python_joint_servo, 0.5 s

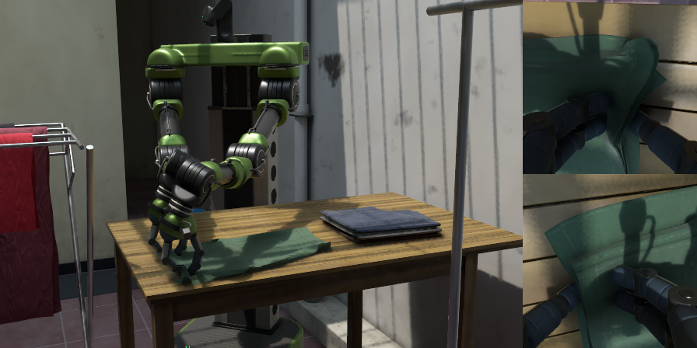R joints -33 52 51 -30 -98 -103, 657 113 822, -11 13 -99, -64 75 17, 21, tips 0 -29 146, 12 10 147, -12 10 147. L joints 2 56 42 23 -80 128, 779 219 820, -12 14 -98, 64 -75 -18, 10, tips 0 19 145, 12 -7 147, -12 -9 147. Torso joints 473. Base. Camera 2057 913 1328, -92 -35 -18, -36 93 -1
right.servo_j([-0.573, 0.908, 0.892, -0.529, -1.707, -1.800])
right.gripper.move(0.021)
right.move_thumb(0.000, -0.029, 0.146)
right.move_index(0.012, 0.010, 0.147)
right.move_middle(-0.012, 0.010, 0.147)
left.servo_j([0.030, 0.986, 0.736, 0.405, -1.394, 2.238])
left.gripper.move(0.010)
left.move_thumb(0.000, 0.019, 0.145)
left.move_index(0.012, -0.007, 0.147)
left.move_middle(-0.012, -0.009, 0.147)
torso.move(0.473)
base.move(0.000, 0.000, 0.000)

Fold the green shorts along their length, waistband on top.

right.servo_j([-0.571, 0.907, 0.878, -0.510, -1.700, -1.793])
right.gripper.move(0.002)
right.move_thumb(0.000, -0.028, 0.146)
right.move_index(0.012, 0.000, 0.146)
right.move_middle(-0.012, 0.000, 0.147)
left.servo_j([0.032, 0.993, 0.713, 0.400, -1.392, 2.234])
left.gripper.move(0.000)
left.move_thumb(0.000, 0.015, 0.145)
left.move_index(0.012, -0.002, 0.146)
left.move_middle(-0.012, -0.001, 0.147)
